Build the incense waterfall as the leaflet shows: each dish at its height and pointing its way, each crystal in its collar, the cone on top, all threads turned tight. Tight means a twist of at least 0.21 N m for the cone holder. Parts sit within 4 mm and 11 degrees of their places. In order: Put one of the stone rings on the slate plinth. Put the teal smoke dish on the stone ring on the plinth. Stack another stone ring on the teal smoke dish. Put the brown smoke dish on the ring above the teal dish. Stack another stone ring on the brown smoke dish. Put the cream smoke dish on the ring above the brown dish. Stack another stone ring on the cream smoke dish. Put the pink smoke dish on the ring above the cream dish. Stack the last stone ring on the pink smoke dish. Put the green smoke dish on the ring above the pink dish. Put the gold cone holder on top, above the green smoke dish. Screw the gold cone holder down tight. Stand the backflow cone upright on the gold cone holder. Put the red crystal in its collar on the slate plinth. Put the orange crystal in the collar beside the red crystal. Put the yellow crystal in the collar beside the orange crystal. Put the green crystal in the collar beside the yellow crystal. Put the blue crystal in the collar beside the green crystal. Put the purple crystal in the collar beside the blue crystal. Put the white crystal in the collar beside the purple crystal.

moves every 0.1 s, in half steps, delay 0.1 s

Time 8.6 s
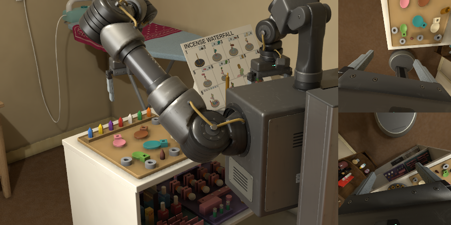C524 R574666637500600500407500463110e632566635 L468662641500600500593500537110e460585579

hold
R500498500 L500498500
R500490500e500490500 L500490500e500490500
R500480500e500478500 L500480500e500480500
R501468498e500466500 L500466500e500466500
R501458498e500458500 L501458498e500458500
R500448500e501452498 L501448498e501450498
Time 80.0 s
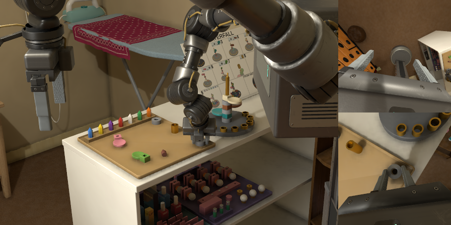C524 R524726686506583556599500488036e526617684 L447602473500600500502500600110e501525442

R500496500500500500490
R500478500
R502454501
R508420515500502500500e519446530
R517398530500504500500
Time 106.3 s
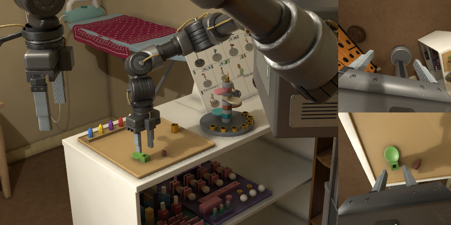C524 R476717657500600500573500569041e526625681 L447602473500600500502500600110e501525442

R498528499
R498542499
R498546499
R502540501
R501528498499500502460
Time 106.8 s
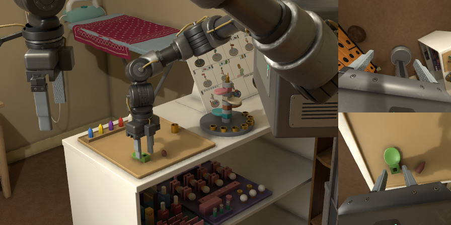C524 R475723657500600500573499569041e525628678 L447602473500600500502500600110e501525442

R500512500
hold
R500502500
R500498500
R502480501
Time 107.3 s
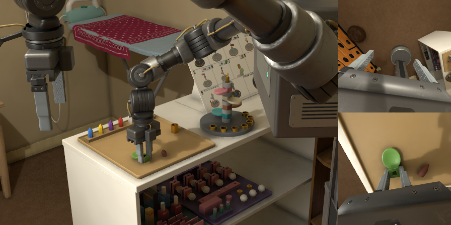C524 R476727657500600500573500569025e526630678 L447602473500600500502500600110e501525442

R508458506
R532436530
R561430555500502500500
R584430577
R594434585498502499500
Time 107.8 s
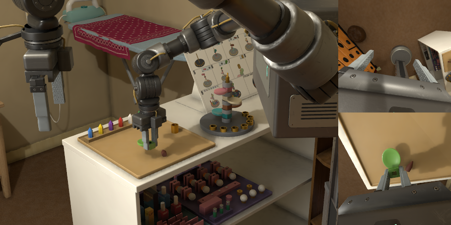C524 R482715663499600500573500568025e531624684 L447602473500600500502500600110e501525442

R594436587498502499500
R592436586
R592436586500502500500
R592436586500502500500
R595436586500504500500
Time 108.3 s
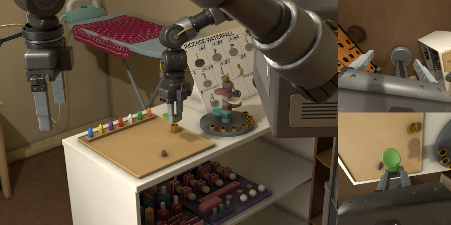C524 R504700683499600500574500567025e553604698 L447602473500600500502500600110e501525442

R594438585
R595436586
R592438586498502499500
R594436587e563400491
R592438586500502500500
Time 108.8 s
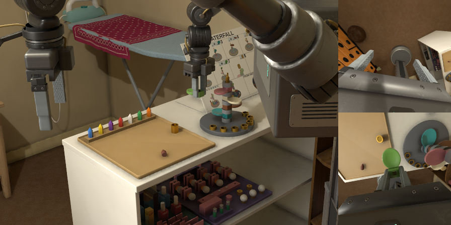C524 R526686704500600500576500565025e571578702 L447602473500600500502500600110e501525442

R586442578
R575448569500502500500
R557462551
R537474534501502498500
R518488516
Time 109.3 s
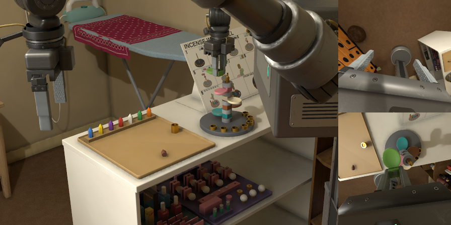C524 R544674720500600499576501565025e582560698 L447602473500600500502500600110e501525442

R505494507
hold
R500500500
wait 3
R512500510
R526502522
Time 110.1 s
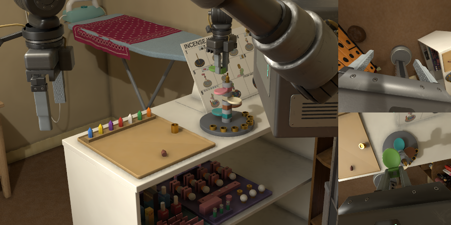C524 R545673721500600500577500564025e582559697 L447602473500600500502500600110e501525442

R536508528
R535514527
R523520517
R511524509
R502526501
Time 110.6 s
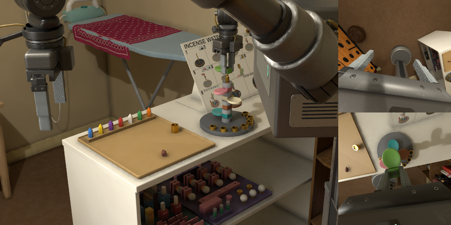C524 R552675726500600500577500564025e583559697 L447602473500600500502500600110e501525442

R500526500
R498526499
R500528497
R501526498
R501522498
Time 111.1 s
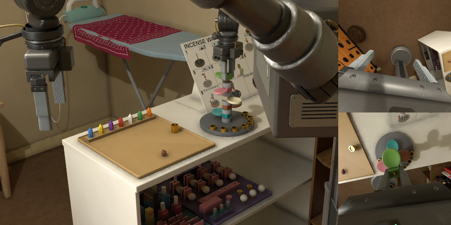C524 R552682727500600500577500564025e581564699 L447602473500600500502500600110e501525442

hold
hold
R501506498500498500500
hold
hold
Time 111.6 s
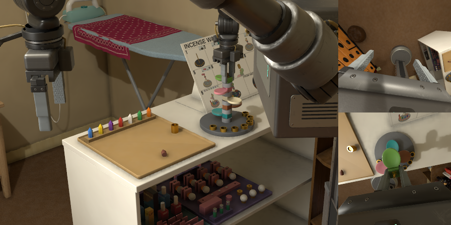C524 R552684727500600500577500564025e580565699 L447602473500600500502500600110e501525442

hold
R501506498500500500516
hold
hold
hold
R500498500
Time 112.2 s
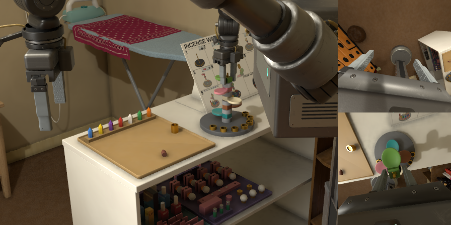C524 R552685727500600500576500565041e580566699 L447602473500600500502500600110e501525442

hold
R500488500
R500470500
R496452499500496500500
R485442496500488500500
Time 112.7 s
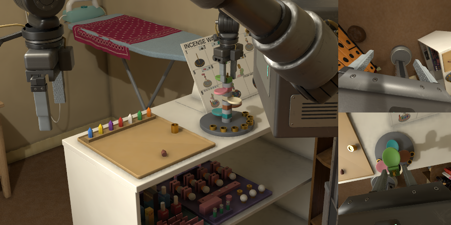C524 R552682727500600500576500565041e581564699 L447602473500600500502500600110e501525442

R468448491500480500500e505478494
R448462487500474500500
R426488482498468499500
R407516479498460499500
R394544476500452500500
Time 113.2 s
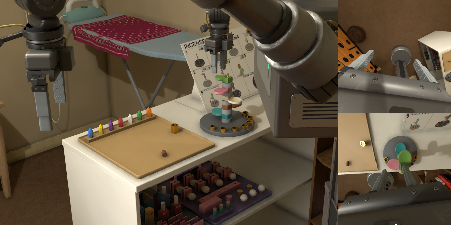C524 R541673724500600500562500578041e581560698 L447602473500600500502500600110e501525442

R394568473500446500500
R402586470500444500500
R414600469500442500500
R421608470502442501500
R425610471502444501500
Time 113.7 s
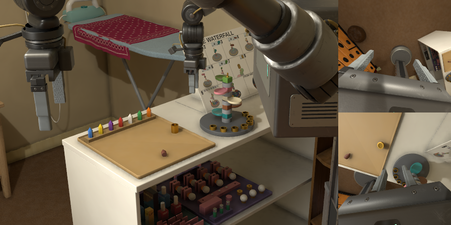C524 R518691717500600500522500598041e567583702 L447602473500600500502500600110e501525442

R430604472502450501500
R437594475500456500500
R447576482502466501500
R462552489502478501500
R480532493502488501500
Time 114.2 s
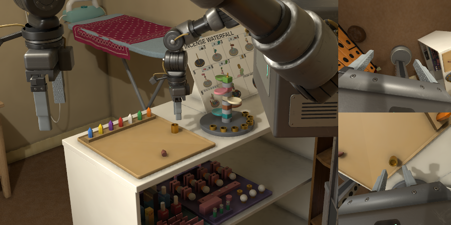C524 R503714712500600499486501599041e553610697 L447602473500600500502500600110e501525442

R491514498
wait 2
R500500500
hold
R500500500500498500500
hold
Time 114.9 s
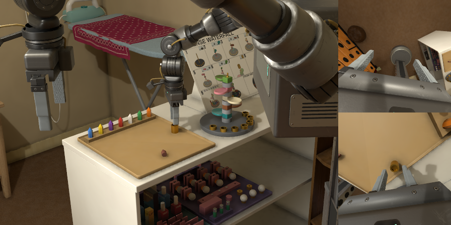C524 R501717711500600500483500599041e550614695 L447602473500600500502500600110e501525442

hold
hold
R500514500
R498530499
R500544497
R501544498
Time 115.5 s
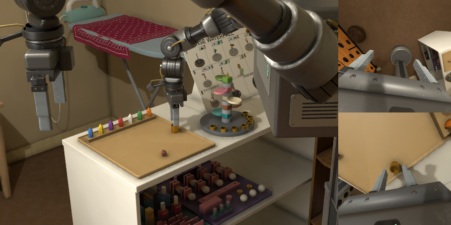C524 R501719711500600500482500598041e549615694 L447602473500600500502500600110e501525442

R500538500
R500528500500500500460
R500514500501500498460
R500504500501500498460
R500500500502500501500
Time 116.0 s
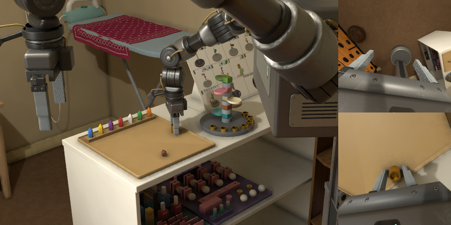C524 R501727711500600499482501598041e546621691 L447602473500600500502500600110e501525442

hold
hold
R500498500500500500467
hold
R498496499
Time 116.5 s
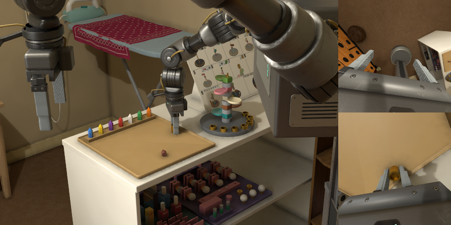C524 R501727711500600500482500598027e546621691 L447602473500600500502500600110e501525442

R501480498
R504456501
R520430507
R536410510
R555394515
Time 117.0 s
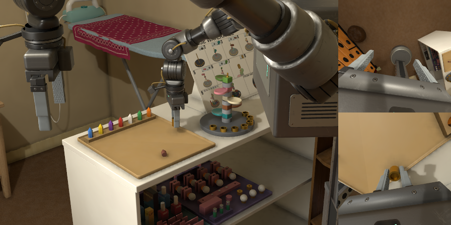C524 R503718712500600501482499598027e550616694 L447602473500600500502500600110e501525442

R565386516498502499500
R574380521
R577382521
R583386526
R587394527e559366495
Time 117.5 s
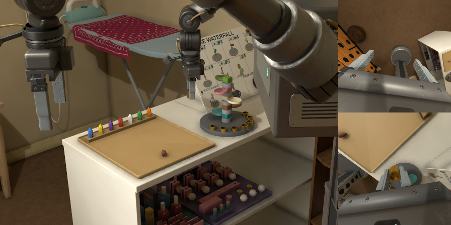C524 R519692716500600501483499599027e565589702 L447602473500600500502500600110e501525442

R599406532499502502500e560374485
R608420534e559392480
R609444535
R601466533
R577488526
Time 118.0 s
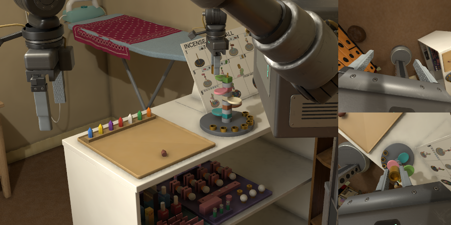C524 R542673724499600500484500599027e578561698 L447602473500600500502500600110e501525442

R553498518
R526502509
hold
hold
hold
hold
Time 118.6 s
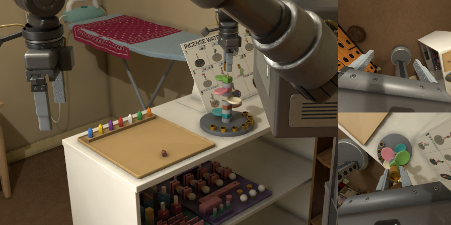C524 R551673727499600500484500599027e582556697 L447602473500600500502500600110e501525442

R500500500
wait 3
R500508500
R500518500
R500522500
R502518501
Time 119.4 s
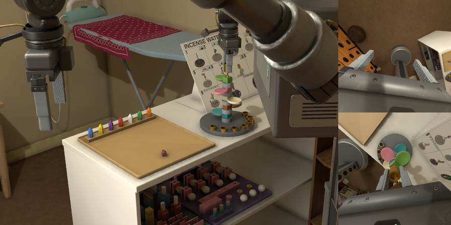C524 R551674727499600500484500599027e581557697 L447602473500600500502500600110e501525442

R500514500
R500512500
R500510500
R500510500
hold
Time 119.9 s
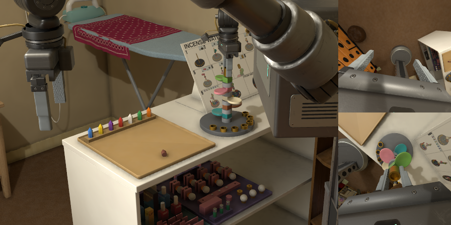C524 R551678727500600500484500599027e580560698 L447602473500600500502500600110e501525442

hold
hold
R500504500500548500500
R500504500500596500500
R501504498500628500500
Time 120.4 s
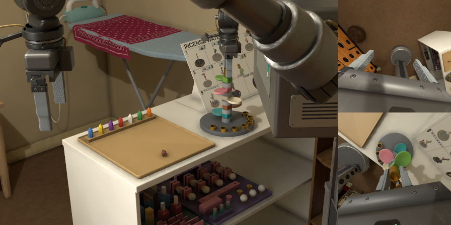C524 R551678727500600500501500600027e581560698 L447602473500600500502500600110e501525442

R500504500500632500500
R500504500498634499500e520520501
R502504501500634500500
R503504500500634500500
R503504500499634502500
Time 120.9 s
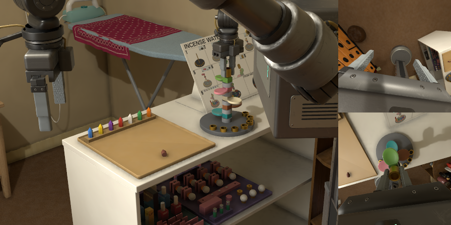C524 R551678727500600501588500548027e585564698 L447602473500600500502500600110e501525442

R503504500499634502500
R503504500499634502500
R503504500499634502500
R503504500499636502500e518520500
R503504500499636502500
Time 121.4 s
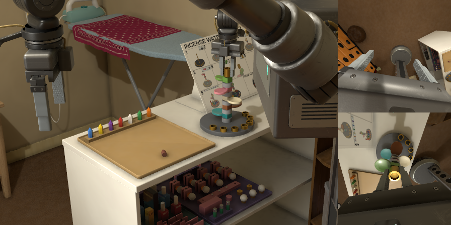C524 R551679727500600500584500446027e587567698 L447602473500600500502500600110e501525442

R503504500499634502500
R503504500499634502500
R504502498499636502500
R504502498500636500500
R504502498500636500500e517520499
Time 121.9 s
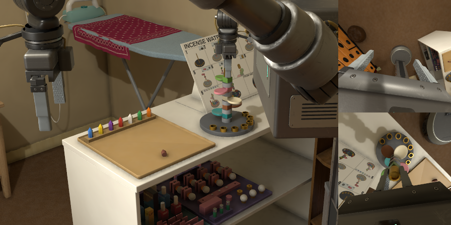C524 R551679727500600500492500400027e591570698 L447602473500600500502500600110e501525442

R504502498500634500500
R503502497499634502500
R503502497499632502500
R503502497499626502500
R503502497499586502500
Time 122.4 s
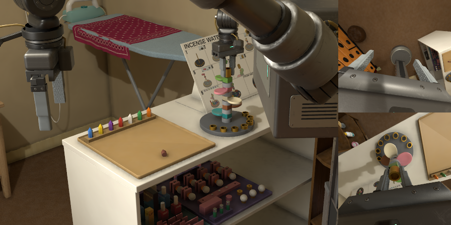C524 R551679727500600501408500460027e593574698 L447602473500600500502500600110e501525442

R503502497499542502500
hold
hold
hold
R503502497497500500510
R503502497497500500508
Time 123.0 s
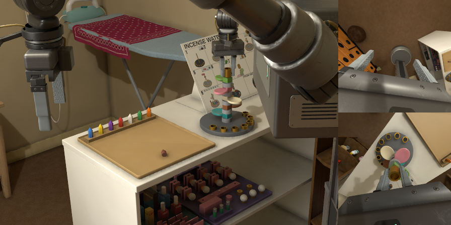C524 R551679727500600501401500487027e594575698 L447602473500600500502500600110e501525442

hold
hold
R500500500502474501500
R499498502502430501500e497496500
R499498502500390500500
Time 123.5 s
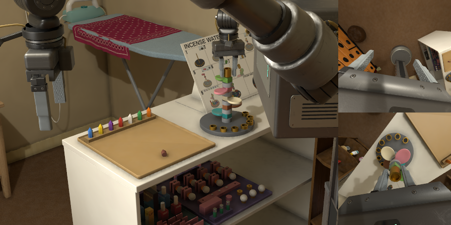C524 R552679727500600500401500483035e594575698 L447602473500600500502500600110e501525442

R500498500500372500500
R501500498500368500500
R500500500500368500500
R500500500500368500500e492488501
R500500500502368501500
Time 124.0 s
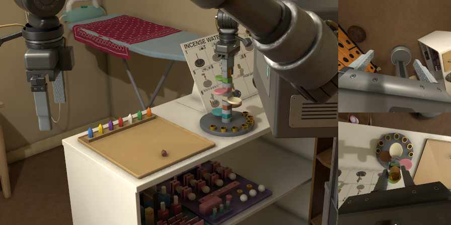C524 R552679727500600499459500409035e592572698 L447602473500600500502500600110e501525442

R500500500502368501500
R500500500502368501500
R498500499500368500500
R501500498501370498500
R500500500501368498500e490488499
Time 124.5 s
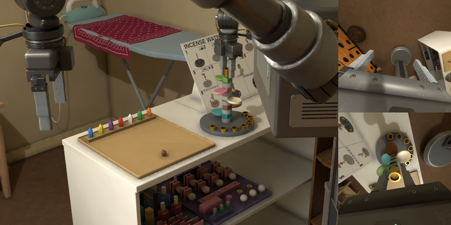C524 R552679727500600500561500420035e589568698 L447602473500600500502500600110e501525442

R500500500502368501500
R500498500500368500500
R503498500500368500500
R500500500500370500500
R500500500500368500500e490488499
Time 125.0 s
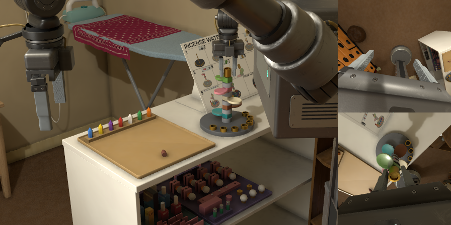C524 R552679727500600500597500525035e585564698 L447602473500600500502500600110e501525442

R498500499500366500500
R501500498500368500500
R500500500500368500500
R500498500502368501500
R498498499499368502500
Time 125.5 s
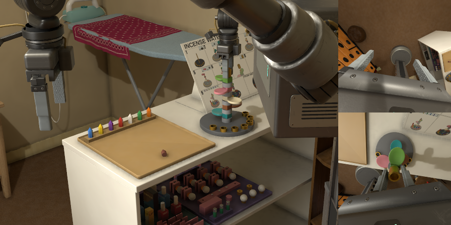C524 R552679727501600500535500594035e582562698 L447602473500600500502500600110e501525442

R501500498500368500500
R500500500500368500500e483488499
R500500500500368500500
R500500500500394500464
R500500500500440500500
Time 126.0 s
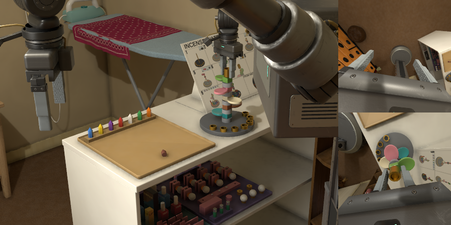C524 R551679727500600500427500568035e576558698 L447602473500600500502500600110e501525442

hold
R501498498
R501498498500526500500
R501498498500574500500
R501498498499614502500e524514502
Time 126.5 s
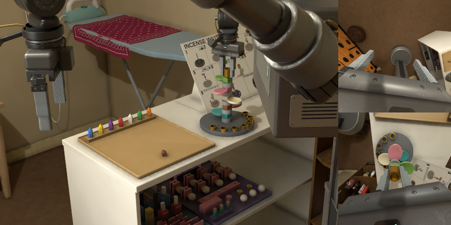C524 R551679727500600500419500558027e576558698 L447602473500600500502500600110e501525442

R501498498499632502500
R501498498499636502500
R500498500500636500500
R500498500500636500500
R500498500500638500500
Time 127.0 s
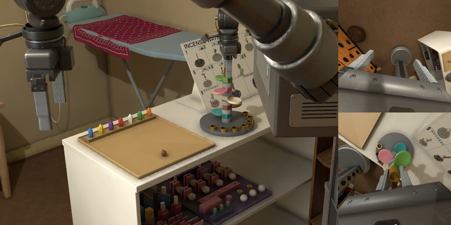C524 R551679727500600500506500600027e581561698 L447602473500600500502500600110e501525442

R500498500500638500500e521516500
R500498500500636500500
R500498500500638500500
R502498501499638502500
R502498501499636502500
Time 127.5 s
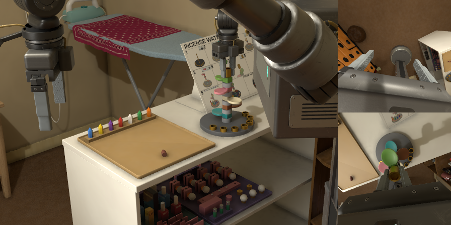C524 R551679727500600500592500539027e585565698 L447602473500600500502500600110e501525442

R502498501499636502500
R502498501500636500500e518518500
R502498501500636500500
R502498501500636500500
R502498501500638500500
